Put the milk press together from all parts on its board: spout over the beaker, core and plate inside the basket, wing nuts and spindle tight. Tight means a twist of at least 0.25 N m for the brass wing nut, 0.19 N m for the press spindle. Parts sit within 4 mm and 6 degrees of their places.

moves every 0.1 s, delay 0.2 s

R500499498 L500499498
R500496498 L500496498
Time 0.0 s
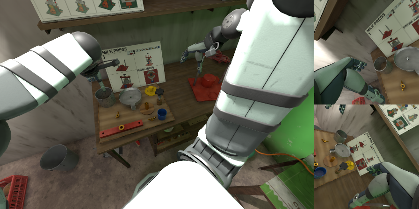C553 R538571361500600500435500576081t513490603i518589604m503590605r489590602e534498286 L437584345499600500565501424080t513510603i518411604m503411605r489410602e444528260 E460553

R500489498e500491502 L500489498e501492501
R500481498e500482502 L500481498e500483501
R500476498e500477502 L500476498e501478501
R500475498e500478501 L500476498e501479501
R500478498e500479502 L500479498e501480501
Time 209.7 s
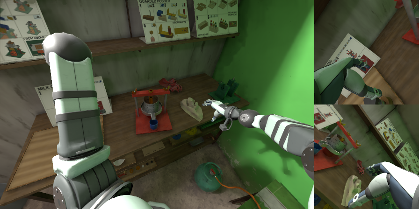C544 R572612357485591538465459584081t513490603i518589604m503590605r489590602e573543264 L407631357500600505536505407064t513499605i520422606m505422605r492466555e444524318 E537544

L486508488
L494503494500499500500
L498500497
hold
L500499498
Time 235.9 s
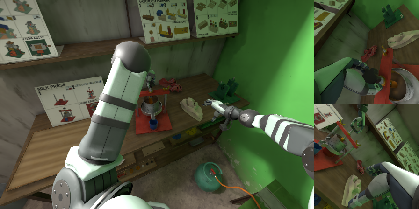C544 R572612357485591538465459584081t513490603i518589604m503590605r489590602e572543264 L490596403498600501455500411051t521492604i518427606m503431605r492463546e486526317 E537544

Lt494507500i501492500m502492500r500501504
Lt496502500i501496500m502496500r500501505
Li501500500m501500500
Li501502500r500501504
Li500503500
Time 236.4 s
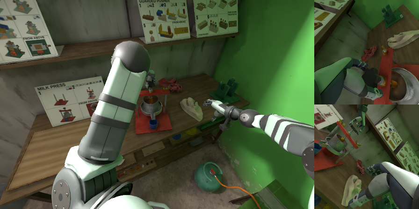C544 R572612357485591538465459584081t513490603i518589604m503590605r489590602e572543264 L490596403498600501455500411070t514501604i519416606m505420606r492465553e486526317 E537544

hold
Li500502500
Li500502500
L500496498
L500491498
L500484497
L500477497
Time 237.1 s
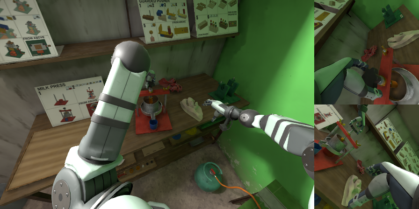C544 R572612357485591538465459585081t513490603i518589604m503590605r489590602e572543264 L490595403498600501455500411066t513500604i520421606m505421606r492466555e485525316 E537544

L497477495
L493484492
L484492486
L474496480500500499500
L465498474e492490492
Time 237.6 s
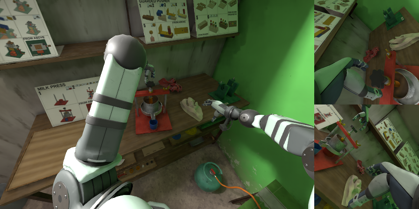C544 R572612357485591538465459584081t513490603i518589604m503590605r489590602e572543264 L486587400498600501455500411066t513500604i520421606m505421606r492466555e483520313 E537544

L460500469499500499500e491490492
L459501468499501499500e487490492
L458502468e483491493
L460502470499500499500e483492495
L464502473
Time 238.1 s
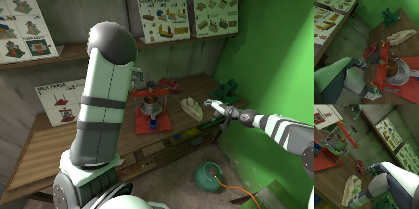C544 R572612357485591538465459584081t513490603i518589604m503590605r489590602e573543264 L469587387500600501455501411066t513500604i520421606m505421606r492466555e477514307 E537544

L473501479
L483501486
L491500492500500500500
L496499495
hold
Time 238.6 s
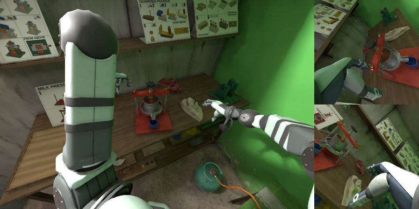C544 R572612357485591538465459584081t513490603i518589604m503590605r489590602e573543264 L454589376501600500455501411066t513500604i520421606m505421606r492466555e471512305 E537544

L499499498
hold
hold
hold
hold
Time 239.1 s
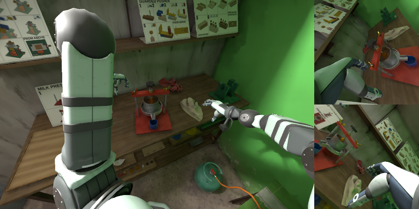C544 R572612357485591538465459585081t513490603i518589604m503590605r489590602e573543264 L454589376501600500455501411066t513500604i520421606m505421606r492466555e471511305 E537544

hold
hold
hold
hold
hold
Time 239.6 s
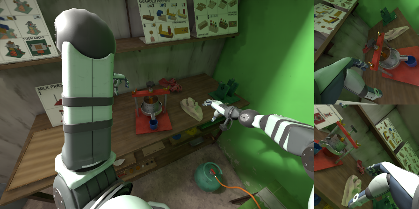C544 R572612357485591538465459584081t513490603i518589604m503590605r489590602e573543264 L454589376501600500455501411066t513500604i520421606m505421606r492466555e471511305 E537544

hold
hold
hold
hold
hold
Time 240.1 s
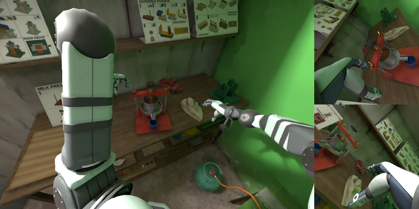C544 R572612357485591538465459584081t513490603i518589604m503590605r489590602e573543264 L454589376501600500455501411066t513500604i520421606m505421606r492466555e471511305 E537544

done
